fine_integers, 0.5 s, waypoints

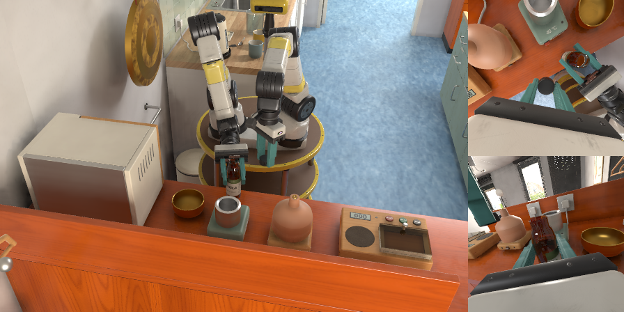R 643 7 84, 95 27 -14, 28 -96 0, 47. L 622 103 169, 0 0 -100, -68 -73 0, 37. Camera 1795 235 1070, -78 -16 -60, -20 98 1
64279,733,8438,-22243,-3133,-19228,4720,62157,10323,16894,29207,-11521,-63,3678

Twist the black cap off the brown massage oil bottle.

64278,753,8462,-22240,-3129,-19233,3724,61942,14344,8065,29247,-11520,-67,0
